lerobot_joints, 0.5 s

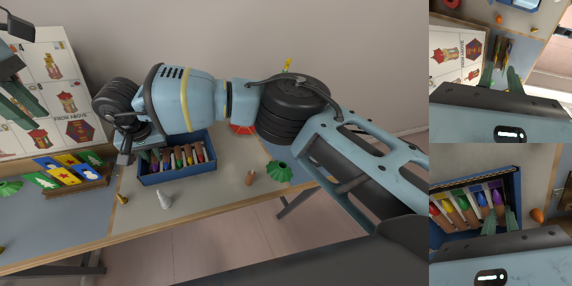R joints 127 -8 -92 70 -91 87 -108, 518 121 33, 9 1 -100, -10 99 0, 19. L joints 150 50 -92 95 -72 106 -38, 515 296 218, 0 1 -100, -100 -8 0, 30. Torso joints 295. Base. Camera 225 -15 394, 66 -12 -74, -19 -98 0
{"right_j1.pos": 127.4, "right_j2.pos": -8.0, "right_j3.pos": -92.5, "right_j4.pos": 70.2, "right_j5.pos": -90.6, "right_j6.pos": 86.8, "right_j7.pos": -107.7, "right_grip.pos": 18, "left_j1.pos": 150.3, "left_j2.pos": 50.4, "left_j3.pos": -92.4, "left_j4.pos": 95.2, "left_j5.pos": -71.8, "left_j6.pos": 106.2, "left_j7.pos": -38.3, "left_grip.pos": 27, "t1.pos": 295.2, "forward.pos": 0.0, "left.pos": 0.0, "turn_left.pos": 0.0}

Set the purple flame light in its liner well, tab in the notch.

{"right_j1.pos": 126.9, "right_j2.pos": -8.2, "right_j3.pos": -92.8, "right_j4.pos": 69.1, "right_j5.pos": -90.9, "right_j6.pos": 86.3, "right_j7.pos": -108.7, "right_grip.pos": 31, "left_j1.pos": 150.2, "left_j2.pos": 50.3, "left_j3.pos": -92.4, "left_j4.pos": 95.1, "left_j5.pos": -71.8, "left_j6.pos": 106.1, "left_j7.pos": -38.4, "left_grip.pos": 27, "t1.pos": 295.2, "forward.pos": -0.1, "left.pos": 0.0, "turn_left.pos": 0.0}
